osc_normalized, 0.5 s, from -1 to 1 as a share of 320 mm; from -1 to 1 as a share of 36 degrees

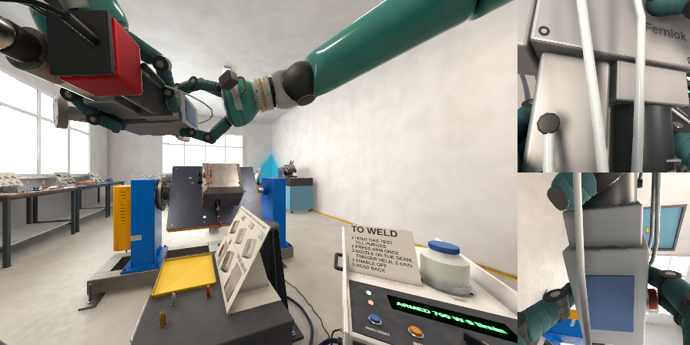R 533 170 1208, 7 97 -22, 1 22 97, 60, tips 0 -28 146, 12 41 150, -12 56 146. L 448 196 1188, 53 -22 -82, 9 -95 31, 71, tips 0 51 144, 12 -39 146, -12 -36 145. Base. Head 3 0. Camera 199 5 1099, 100 5 0, 5 -100 0

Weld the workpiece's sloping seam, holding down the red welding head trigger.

[0.000, 0.000, 0.000, 0.000, 0.000, 0.000, 0.29, 0.000, 0.000, 0.000, 0.000, 0.000, 0.000, 0.000, 0.000, 0.000, 0.000, 0.000, 0.000, 0.000, 0.000, 0.000, 0.11, 0.000, 0.000, 0.000, 0.000, 0.000, 0.000, 0.000, 0.000, 0.000, -0.001, -0.001, 0.001, 0.000, 0.000]
